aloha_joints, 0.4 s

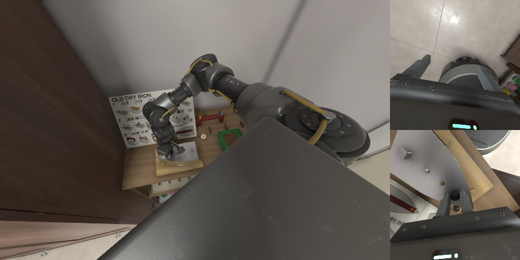R joints 78 21 -109 108 -71 -18 147, 423 -147 878, 0 0 -100, -47 88 0, 22. L joints -1 4 128 37 2 -40 119, -58 452 487, 0 0 -100, 93 -36 0, 110. Torso joints 842. Base. Head -40 55. Camera 105 -45 1527, 44 -37 -82, -64 -77 0
[-0.011, 0.070, 2.241, 0.641, 0.043, -0.704, 2.071, 1.00, 1.355, 0.368, -1.895, 1.880, -1.241, -0.316, 2.571, 0.20, 0.842, 0.000, 0.000, 0.000, -0.697, 0.959]

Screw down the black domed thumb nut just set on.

[-0.007, 0.065, 2.241, 0.654, 0.044, -0.711, 2.071, 1.00, 1.405, 0.350, -1.976, 1.884, -1.170, -0.286, 1.897, 0.34, 0.841, 0.000, 0.000, 0.000, -0.697, 0.959]
